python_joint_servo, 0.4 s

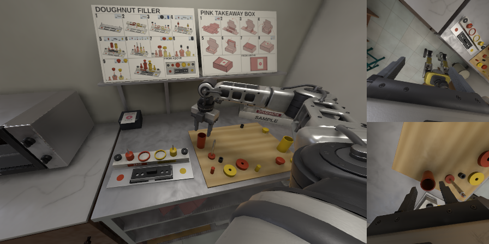R joints 70 76 -72 103 -95 89 -77, 405 -394 112, 0 0 -100, -97 -24 0, 56. L joints 160 39 -119 94 -38 107 -131, 330 200 468, 0 0 -100, 0 -100 0, 110. Torso joints 437. Base. Head -38 36. Camera 109 -53 486, 64 -49 -59, -61 -79 0
right.servo_j([1.220, 1.320, -1.258, 1.796, -1.656, 1.562, -1.352])
right.gripper.move(0.056)
left.servo_j([2.793, 0.675, -2.086, 1.632, -0.661, 1.872, -2.292])
left.gripper.move(0.110)
torso.move(0.437)
base.move(0.000, 0.000, 0.000)
head.move(-0.655, 0.629)

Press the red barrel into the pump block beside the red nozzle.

right.servo_j([1.210, 1.320, -1.262, 1.797, -1.663, 1.549, -1.349])
head.move(-0.654, 0.628)
